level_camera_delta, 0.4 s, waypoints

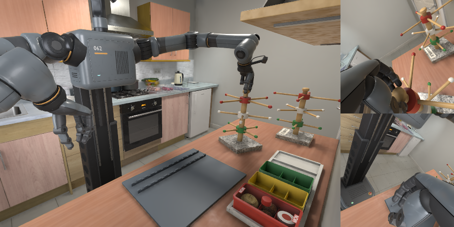R -264 216 437, 0 100 0, 29 0 96, 22, tips 17 28 123, 25 67 125, 6 66 125, -13 40 66. L 404 151 905, -1 100 0, -55 -1 -84, 32, tips 16 -22 124, 26 -72 124, 6 -70 125, -13 -40 67. Base. Camera 474, 0 30 95, 100 0 0

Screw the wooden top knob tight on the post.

R500500500500500500499t500499501i500501501m500499500r500500499 L499500500500513500495t500497500i500504500m500501500r500500500 B500500500
